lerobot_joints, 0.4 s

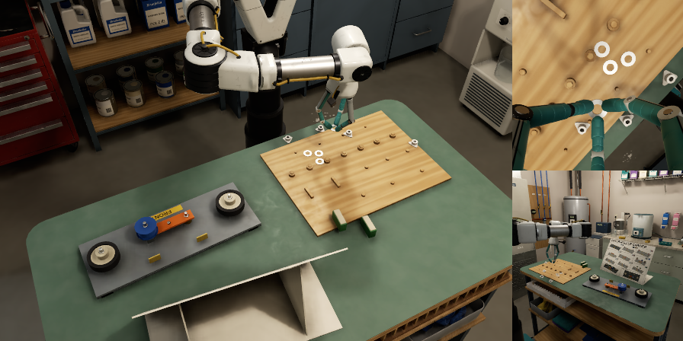R joints 89 27 -92 100 -86 87 66, 423 13 109, -11 3 -99, -99 -12 11, 12, tips 0 -12 199, 11 6 200, -11 7 200. Torso joints 396. Base. Camera 1289 -651 1066, -62 29 -73, 45 89 -2
{"j1.pos": 89.0, "j2.pos": 26.5, "j3.pos": -92.4, "j4.pos": 99.9, "j5.pos": -85.6, "j6.pos": 87.1, "j7.pos": 66.3, "grip.pos": 7, "thumb_x.pos": 0.0, "thumb_y.pos": -12.1, "thumb_z.pos": 199.4, "index_x.pos": 11.0, "index_y.pos": 6.0, "index_z.pos": 199.8, "middle_x.pos": -11.2, "middle_y.pos": 6.6, "middle_z.pos": 199.8, "t1.pos": 395.9, "forward.pos": 0.0, "left.pos": 0.0, "turn_left.pos": 0.0}

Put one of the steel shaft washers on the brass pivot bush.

{"j1.pos": 89.7, "j2.pos": 43.3, "j3.pos": -92.4, "j4.pos": 106.4, "j5.pos": -86.9, "j6.pos": 88.6, "j7.pos": 56.2, "grip.pos": 0, "thumb_x.pos": 0.0, "thumb_y.pos": -1.6, "thumb_z.pos": 195.7, "index_x.pos": -2.3, "index_y.pos": -1.2, "index_z.pos": 194.3, "middle_x.pos": 2.4, "middle_y.pos": -1.8, "middle_z.pos": 194.0, "t1.pos": 395.8, "forward.pos": -0.1, "left.pos": -0.1, "turn_left.pos": 0.0}
